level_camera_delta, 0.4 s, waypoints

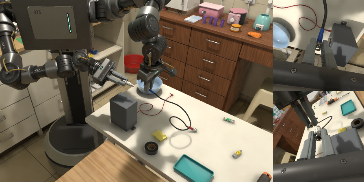R -43 542 797, 89 20 -41, -46 38 -80, 13. L 59 556 776, -5 97 22, -66 13 -74, 13. Camera 1571, 1 60 80, 100 -2 0

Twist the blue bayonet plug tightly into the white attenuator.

R500500501523505489487 L460492491506472494487
